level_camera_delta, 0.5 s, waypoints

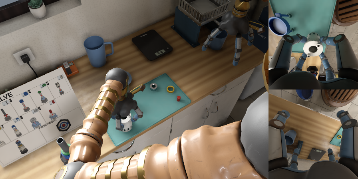R 399 834 838, 0 100 0, -99 0 -11, 195, tips 0 -110 179, 109 0 179, 0 109 179, -109 0 179. L -96 966 536, 0 100 0, 98 0 -19, 65, tips 0 44 179, 44 0 179, 0 -41 179, -40 0 179. Camera 1050, -4 81 58, 100 5 0

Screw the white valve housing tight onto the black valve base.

R500500500t500500500 L500490500500500499480t500466484i455501475m500543474r542500475
